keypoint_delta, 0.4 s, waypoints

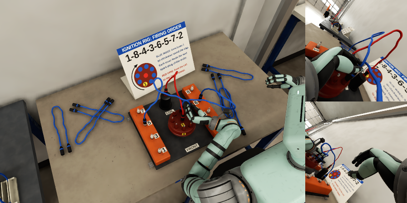R 504 816 642, -86 48 15, -48 -87 3, 22, tips 12 22 104, 20 57 105, 5 57 105. L 145 874 566, -44 0 90, 90 -1 44, 2, tips 13 -29 106, 20 -45 106, 5 -44 107. Base. Camera 1052, -2 83 56, 100 3 0

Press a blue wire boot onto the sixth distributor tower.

R500500500503504499498496500t500500500i500500500m500501500 L503509501497501497505501501t505460478i494520490m498520487
